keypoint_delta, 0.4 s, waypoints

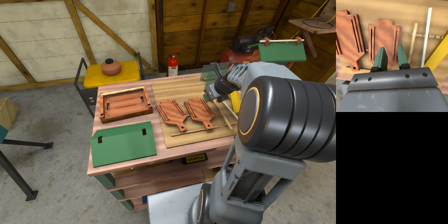R 186 461 507, -21 87 45, 89 -2 46, 26. Base. Head -12 48. Camera 1427, 0 74 67, 100 0 0

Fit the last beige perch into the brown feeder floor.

R550525485520503511528505489 B500500500
